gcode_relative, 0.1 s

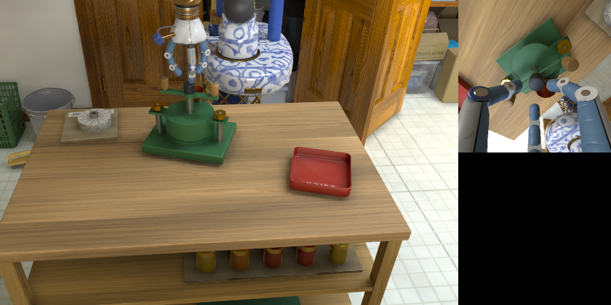R 510 -175 222, 0 0 -100, -99 -14 0, 43, tips 0 -30 147, 25 14 146, -25 14 146. Base. Camera 1601 -176 761, -80 8 -59, 8 100 2

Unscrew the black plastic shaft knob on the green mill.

G91 G1 X-1.3 Y-0.2 Z-7.7 A0.2 B-0.2 C2.9 S42.8
